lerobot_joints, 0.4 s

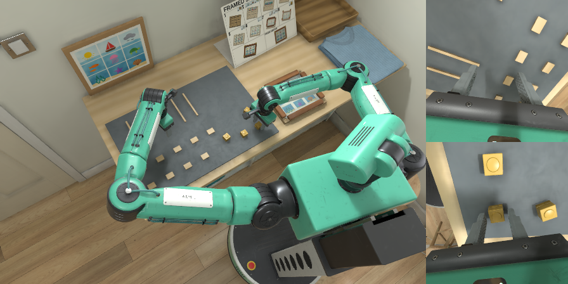R joints 83 11 -89 105 82 -92 -18, 463 65 39, 0 0 -100, 93 37 0, 38. L joints -35 111 30 106 105 -79 -38, 511 483 129, 0 -1 -100, -89 -45 1, 70. Torso joints 553. Base. Camera -68 481 1188, 40 -15 -91, -29 -96 3
{"right_j1.pos": 82.7, "right_j2.pos": 11.0, "right_j3.pos": -89.1, "right_j4.pos": 105.0, "right_j5.pos": 82.5, "right_j6.pos": -91.5, "right_j7.pos": -18.1, "right_grip.pos": 35, "left_j1.pos": -35.1, "left_j2.pos": 110.7, "left_j3.pos": 29.8, "left_j4.pos": 105.6, "left_j5.pos": 104.9, "left_j6.pos": -78.9, "left_j7.pos": -37.8, "left_grip.pos": 63, "t1.pos": 552.6, "forward.pos": 0.0, "left.pos": 0.0, "turn_left.pos": 0.0}

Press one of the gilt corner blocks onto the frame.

{"right_j1.pos": 82.5, "right_j2.pos": 11.2, "right_j3.pos": -89.5, "right_j4.pos": 105.4, "right_j5.pos": 81.9, "right_j6.pos": -91.0, "right_j7.pos": -17.9, "right_grip.pos": 16, "left_j1.pos": -35.3, "left_j2.pos": 110.6, "left_j3.pos": 29.8, "left_j4.pos": 105.6, "left_j5.pos": 104.9, "left_j6.pos": -78.7, "left_j7.pos": -37.8, "left_grip.pos": 63, "t1.pos": 554.3, "forward.pos": 0.0, "left.pos": 0.1, "turn_left.pos": 0.0}
